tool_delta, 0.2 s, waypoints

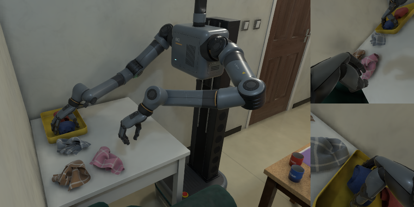R -476 673 1015, -3 100 -2, -86 -3 -51, 96, tips 17 -12 122, 29 104 124, 6 106 125, -18 105 121. L -102 567 788, -1 100 -1, 96 1 27, 19, tips 17 -29 123, 25 -65 125, 6 -65 124, -14 -65 121. Base. Camera 1477, 0 46 89, 100 0 0

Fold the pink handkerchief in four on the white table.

R500501486t500500501i500500500m500500500r500500500 L500500500500500500499t500500500i500500500m500500500r500500500 B500500500
